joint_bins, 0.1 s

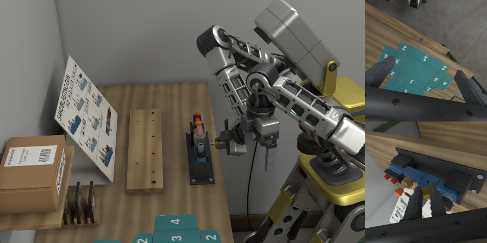R joints 127 -3 -120 125 -71 95 -65, 296 -127 110, 27 -70 -66, 20 71 -67, 14. L joints 147 52 -107 96 128 -115 47, 350 270 355, 0 0 -100, 0 100 0, 110. Torso joints 376. Camera 891 1369 1244, -25 -80 -55, -95 32 -3

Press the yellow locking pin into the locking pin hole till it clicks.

127 128 127 128 127 128 128 16 128 128 128 128 128 128 128 255 128
